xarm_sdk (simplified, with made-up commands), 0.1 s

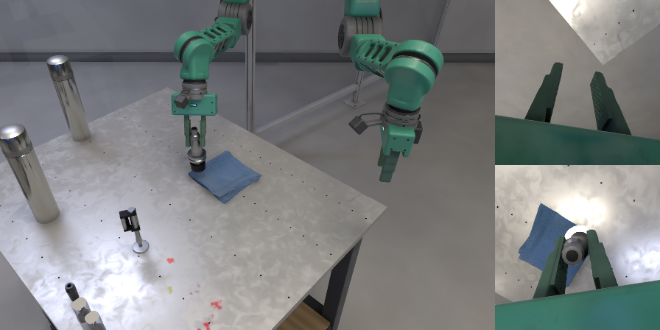R 387 19 116, 31 29 -91, 68 -73 0, 26. L 221 459 197, 0 0 -100, -82 -58 0, 40. Base. Camera 893 720 770, -54 -54 -64, -71 71 0
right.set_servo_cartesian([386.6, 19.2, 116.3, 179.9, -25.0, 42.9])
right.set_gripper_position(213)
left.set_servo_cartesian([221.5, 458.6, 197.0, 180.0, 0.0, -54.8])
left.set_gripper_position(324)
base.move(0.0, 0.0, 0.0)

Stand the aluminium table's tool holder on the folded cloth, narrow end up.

right.set_servo_cartesian([349.8, 46.6, 112.3, 179.9, -25.0, 45.9])
right.set_gripper_position(1)
left.set_servo_cartesian([221.5, 458.7, 197.0, 180.0, 0.0, -54.8])
base.move(-0.1, 0.0, 0.0)
